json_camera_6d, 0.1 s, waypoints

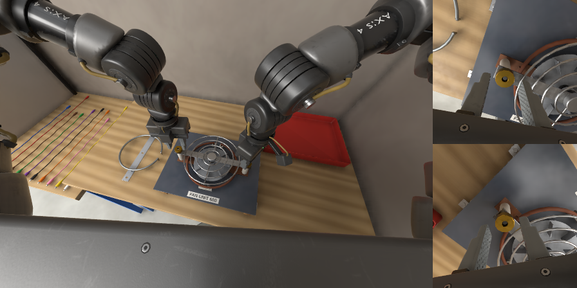R 106 53 469, 0 57 82, -69 59 -41, 40. L -137 5 501, 0 57 82, 100 6 -4, 40. Base. Head 3 55. Camera 583, 0 -57 -82
{"right": {"position": [0.106, 0.053, 0.469], "rotation": [0.721, 0.567, -0.398, -0.693, 0.590, -0.414], "gripper": 0.040}, "left": {"position": [-0.137, 0.005, 0.501], "rotation": [0.069, -0.820, 0.569, 0.998, 0.057, -0.039], "gripper": 0.040}, "base": [0.000, 0.000, 0.000], "head": [0.052, 0.962]}

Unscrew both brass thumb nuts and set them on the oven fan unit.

{"right": {"position": [0.105, 0.062, 0.480], "rotation": [0.724, 0.565, -0.395, -0.690, 0.593, -0.415], "gripper": 0.040}, "left": {"position": [-0.139, 0.014, 0.513], "rotation": [0.065, -0.820, 0.568, 0.998, 0.053, -0.037], "gripper": 0.040}, "base": [0.000, 0.000, 0.000], "head": [0.057, 0.958]}
